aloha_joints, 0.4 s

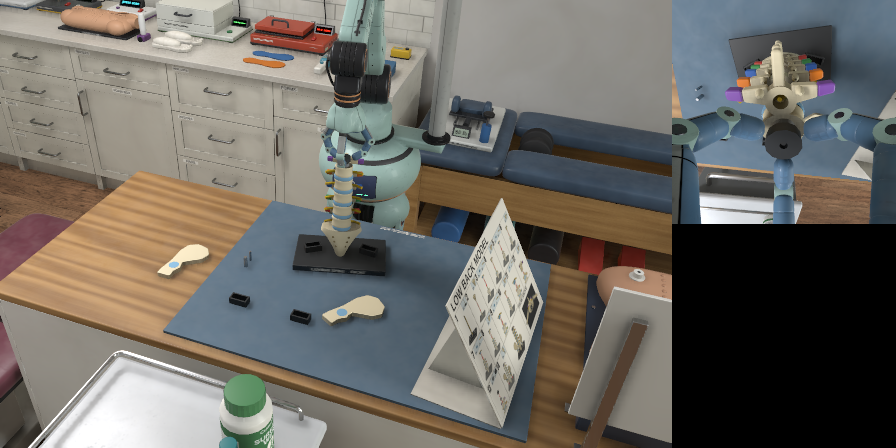R joints -12 15 92 -1 69 -58, 480 99 310, 1 0 -100, 34 94 1, 36, tips 0 -26 133, 23 13 132, -23 13 133. Torso joints 321. Base. Camera 1744 541 1054, -77 -28 -57, -36 93 3
[-0.207, 0.266, 1.605, -0.012, 1.196, -1.014, 0.25, 0.000, -0.026, 0.133, 0.023, 0.013, 0.132, -0.023, 0.013, 0.133, 0.321, 0.000, 0.000, 0.000]

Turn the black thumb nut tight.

[-0.208, 0.267, 1.603, -0.014, 1.199, -1.893, 0.25, 0.000, -0.026, 0.133, 0.023, 0.013, 0.132, -0.023, 0.013, 0.133, 0.321, 0.000, 0.000, 0.000]
